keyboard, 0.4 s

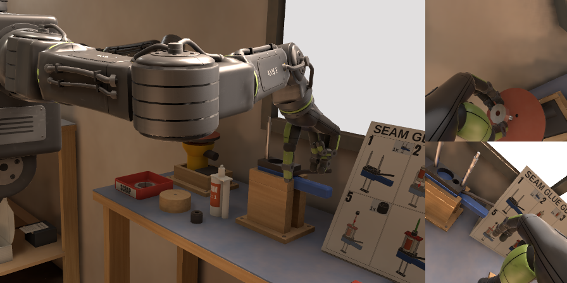R 176 260 863, 1 100 1, 73 -1 68, 70, tips 15 4 125, 24 89 125, 6 90 126, -10 40 66, -22 39 60. L -30 273 1382, 0 100 1, -61 1 -79, 22, tips 15 -27 124, 24 -65 125, 6 -63 125, -10 -42 56, -22 -42 51. Base. Camera 465, 1 24 97, 100 -4 0

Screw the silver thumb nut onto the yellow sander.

L> f9 x15
